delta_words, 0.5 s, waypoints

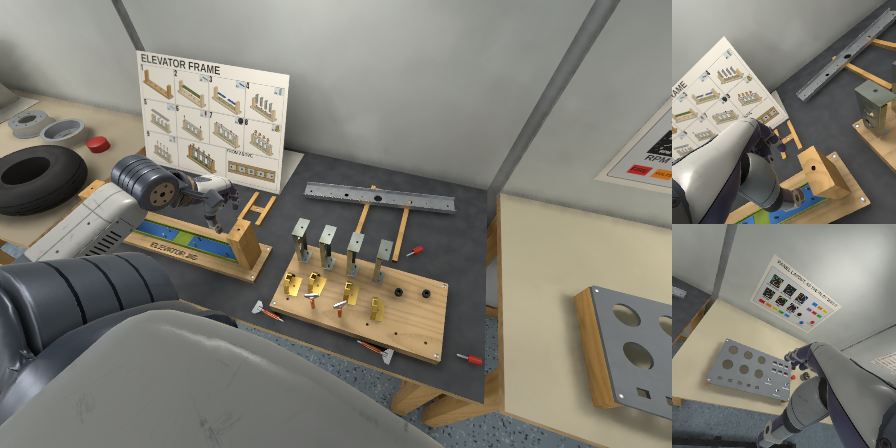R 580 143 -54, 0 100 0, 56 0 83, 96, tips 15 -12 123, 21 106 124, 4 106 125, -13 107 122, -28 104 102. L -250 523 434, 3 100 0, -30 1 -95, 38, tips 15 -8 125, 15 -79 125, 6 -43 73, -10 -40 65, -22 -39 59. Base. Camera 700, 0 79 62, 100 0 0

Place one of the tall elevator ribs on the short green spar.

R right 0 L right 162 up 14 near 17 cw 1 tipleft 1 open 2t500499500i500494500m500500501r500500501l500500500 B500500500
